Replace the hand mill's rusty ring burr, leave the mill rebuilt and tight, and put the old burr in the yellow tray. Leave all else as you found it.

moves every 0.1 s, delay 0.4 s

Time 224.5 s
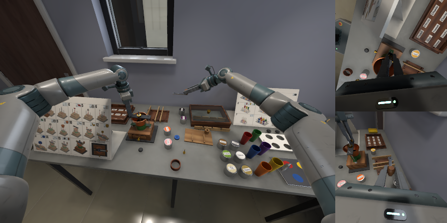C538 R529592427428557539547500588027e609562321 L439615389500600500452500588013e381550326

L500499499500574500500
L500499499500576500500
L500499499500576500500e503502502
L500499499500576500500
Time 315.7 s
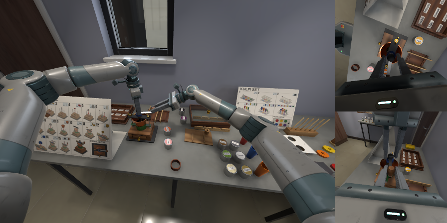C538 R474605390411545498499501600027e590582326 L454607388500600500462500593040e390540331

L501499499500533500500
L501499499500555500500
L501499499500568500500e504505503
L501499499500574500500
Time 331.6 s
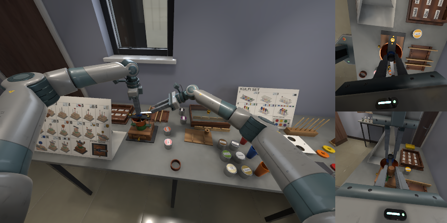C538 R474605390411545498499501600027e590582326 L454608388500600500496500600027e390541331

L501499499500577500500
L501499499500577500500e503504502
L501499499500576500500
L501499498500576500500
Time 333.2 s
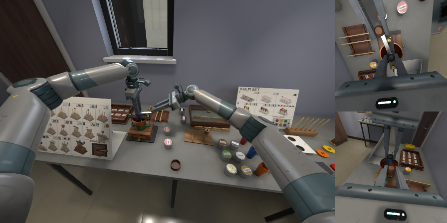C538 R474605390411545498499501600027e590582326 L454608388500600500478500402027e390546332

L501499499500577500500e502502501
L501499499500577500500
L501499499500576500500
L501499498500574500500
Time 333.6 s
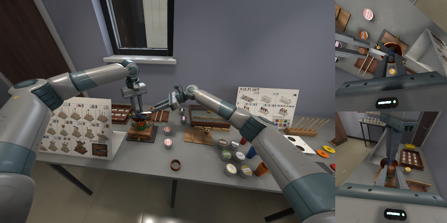C538 R474605390411545498499501600027e590582326 L454608388500600500412500453027e390547332

L501499498500555500500
L501499499500532500500
hold
hold
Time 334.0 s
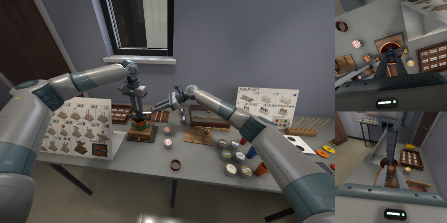C538 R474605390411545498499501600027e590582326 L454608388500600500407500536027e390548332

hold
hold
L501499498500500500513
hold
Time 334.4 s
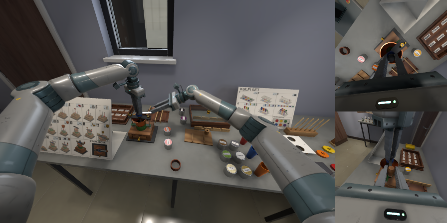C538 R474605390411545498499501600027e590582326 L454608388500600500426500568027e390549332

hold
hold
L500498499500489500500e501497500
L500498499500467500500
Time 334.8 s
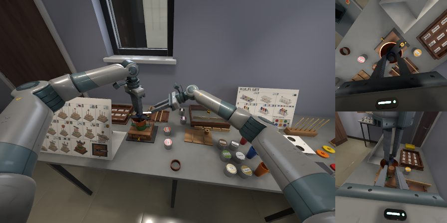C538 R474605390411545498499501600027e590582326 L454608388500600500427500568040e390549332

L500498499501446500500
L501499499501432500500e502499501
L501499499500426500500
L501499499500424500500
L501499498500424500500e504497502
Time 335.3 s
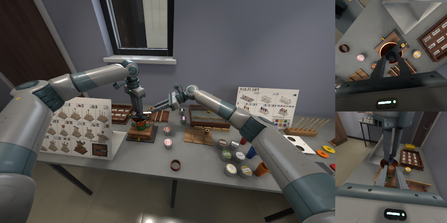C538 R474605390411545498499501600027e590582326 L454608388500600500419500559040e390548332

L501499498500424500500
L500498498500423500500
L500498499500423500500e504497502
L500498499500423500500
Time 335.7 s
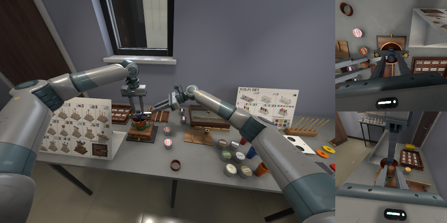C538 R474605390411545498499501600027e590582326 L454609388500600500401500485040e390548332

L501499499500424500500
L501499499500424500500e505498503
L501499498500424500500
L501499498500423500500
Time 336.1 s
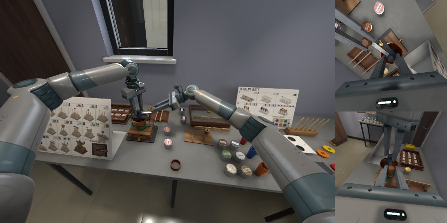C538 R474605390411545498499501600027e590582326 L454608388500600500447500415040e389546332

L501499498500423500500e504497502
L501499499500423500500
L501498499500424500500
L501498499500424500500e504497502
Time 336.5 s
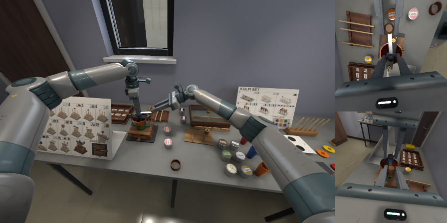C538 R474605390411545498499501600027e590582326 L454608388500600500529500404040e390545331

L500499499500424500500
L500499499500424500500
L501499498500423500500e503496501
L501499498500423500500
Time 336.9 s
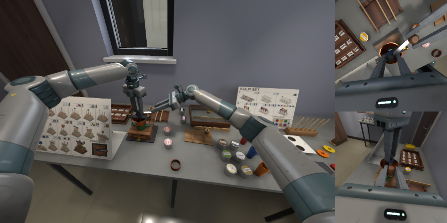C538 R474605390411545498499501600027e590582326 L454608388500600500592500460040e390544331

L501498499500423500500
L501499499500424500500
L501499499500424500500e503497501
L501499499500424500500
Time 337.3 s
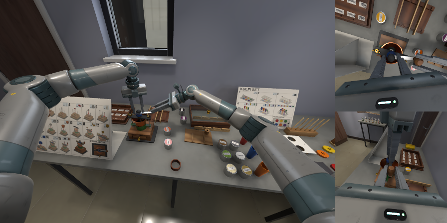C538 R474605390411545498499501600027e590582326 L454608388500600500591500542040e390543331

L501498499501429500500
L501498499501449500500
hold
L500499498
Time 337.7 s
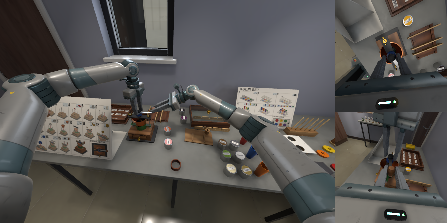C538 R474605390411545498499501600027e590582326 L454608388500600500527500596040e390542331

hold
hold
L501499499500500500461
hold
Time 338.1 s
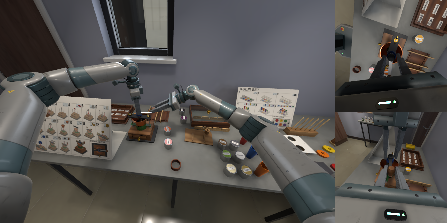C538 R474605390411545498499501600027e590582326 L454608388500600500465500594040e390541331

hold
hold
hold
L501499498500514500500
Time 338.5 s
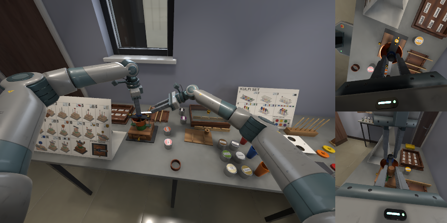C538 R474605390411545498499501600027e590582326 L454608388500600500462500593026e390541331

L501499498500537500500e503501502
L501499498500557500500
L501499499500569500500
L501499499500573500500e504505503
L501499499500574500500
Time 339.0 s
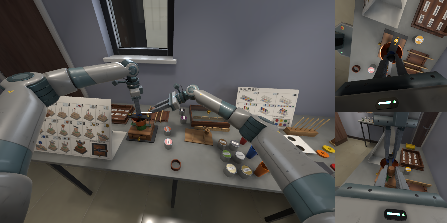C538 R474605390411545498499501600027e590582326 L454608388500600500469500595026e390541331

L501499499500574500500
L501499498500575500500e504504503
L501499498500575500500
L501499498500575500500
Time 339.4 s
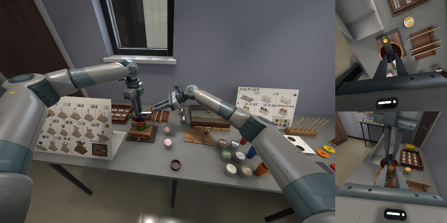C538 R474605390411545498499501600027e590582326 L454608388500600500542500591026e390542331

L501499498500575500500e503503502
L501499498500575500500
L501499498500575500500
L500499498499575500500
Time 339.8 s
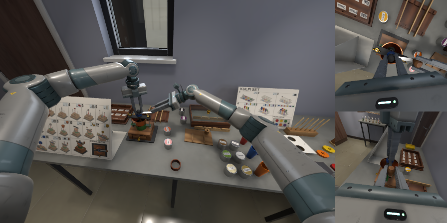C538 R474605390411546499499501600027e590582326 L454608388500600500595500530026e390543331

L500499498499576500500e503503502
L500499498499576500500
L501499498500577500500
L502499498500576500500
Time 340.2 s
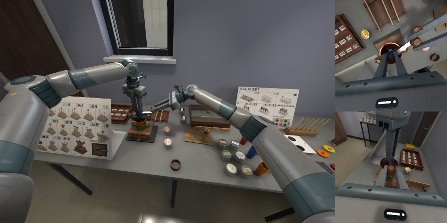C538 R474604390411545499499501600027e590581326 L454608388500600500586500450026e390544331

L502499498500575500500e503503502
L502499497500576500500
R500499499500501500500 L501499498499576500500
L501499498499576500500
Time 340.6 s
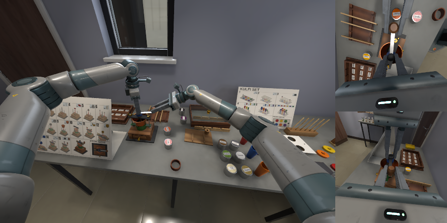C538 R474605390411545498499501600027e590582326 L454608388500600500521500402027e390545332

L500499498499576500500e502503501
L500499498500563500500
L500499498501542500500
hold
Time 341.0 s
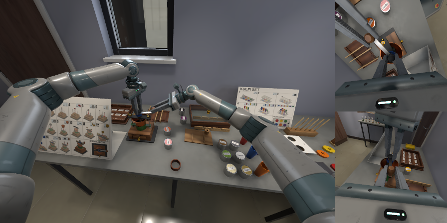C538 R474605389411545499499501600027e590582326 L454608388500600500441500419028e390546332

hold
hold
R501499500
hold
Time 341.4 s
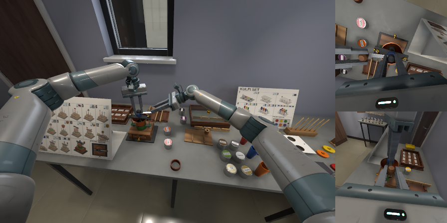C538 R474605389411545499499501600027e590582326 L454608388500600500405500470027e390547332

R501499500500500500529 L500499499500501500524
hold
hold
L501499499
R503495498 L501493499
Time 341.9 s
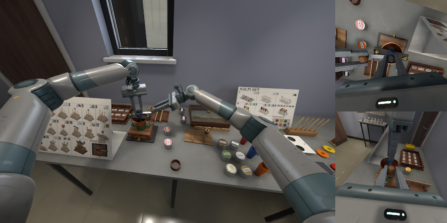C538 R474605389411545499499501600027e590582326 L454608388500600500404500473026e390547332

R511488498 L501478499
R519477499 L506465493500499500500
R523464499 L519461480500495500500
R521455498 L532467466500492500503e510483503
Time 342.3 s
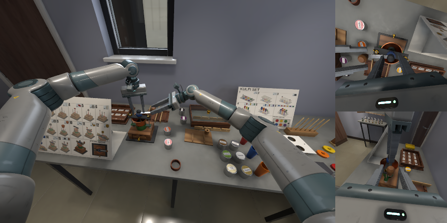C538 R474605390411545499499502600056e590582326 L454608388500600500404500474050e390547332

R514449498 L542477455500490500500e514485505
R508451498 L547487450499489500506e518487507
R503458499 L549494448499489500500
R501470499 L550497447499489500506
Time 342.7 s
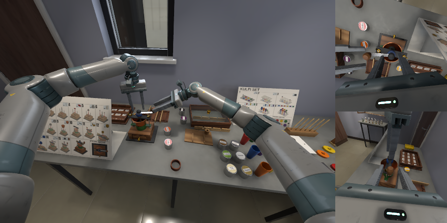C538 R479599390411545499499501600056e593579325 L455600386500600500404500472050e390543331

R500482499 L550499446500489500500
L550499446500489500507
L550500446499488500500
L549503446499488499506e537495512
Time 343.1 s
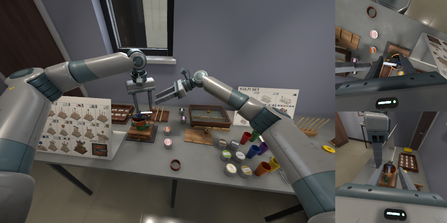C538 R482584390411545499499501600056e596570326 L470594372500600500408500461059e394538333

L548511447499489499500e540497512
L545521451499489499500
L540535456499489500500
L535546462499489500500
